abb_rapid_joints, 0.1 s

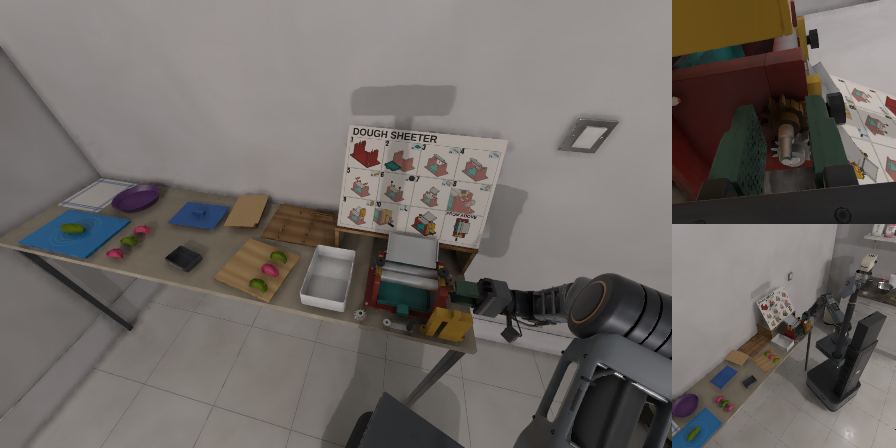R joints 6 52 97 68 103 -61, 467 130 95, -34 94 0, 0 0 100, 30. Torso joints 437. Base. Head 33 44. Camera 9 212 669, 60 39 -69, 55 -84 0
MoveAbsJ [5.7,52.0,96.9,67.6,102.7,-61.5], vmax, fine, tool0;
g_MoveTo 29.8;
Set_torso [436.7];
Set_base [0.0,0.0,0.0];
Set_head [33.2,43.9];

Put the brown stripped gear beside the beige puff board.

MoveAbsJ [4.7,51.5,97.9,68.4,101.9,-61.8], vmax, fine, tool0;
g_MoveTo 28.8;
